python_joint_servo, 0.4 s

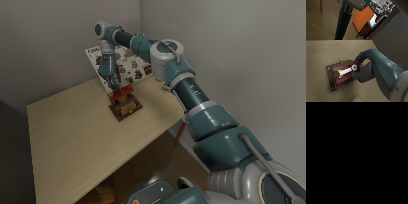R joints 96 8 -96 38 127 -113 -112, 586 -42 181, -4 -11 -99, -86 51 -2, 30, tips 15 26 124, 24 71 125, 6 70 125, -10 41 58, -22 41 52. Torso joints 677. Base. Camera 126 -32 554, 58 -25 -77, -40 -92 0
arm.servo_j([1.667, 0.147, -1.676, 0.656, 2.216, -1.976, -1.952])
arm.gripper.move(0.030)
arm.move_thumb(0.015, 0.026, 0.124)
arm.move_index(0.024, 0.071, 0.125)
arm.move_middle(0.006, 0.070, 0.125)
arm.move_ring(-0.010, 0.041, 0.058)
arm.move_little(-0.022, 0.041, 0.052)
torso.move(0.677)
base.move(0.000, 0.000, 0.000)

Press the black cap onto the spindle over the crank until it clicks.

arm.servo_j([1.760, 0.209, -1.670, 0.696, 2.315, -1.955, -1.784])
arm.gripper.move(0.040)
arm.move_thumb(0.015, 0.020, 0.124)
arm.move_index(0.024, 0.074, 0.125)
arm.move_middle(0.006, 0.074, 0.126)
arm.move_ring(-0.010, 0.040, 0.063)
arm.move_little(-0.020, 0.038, 0.057)
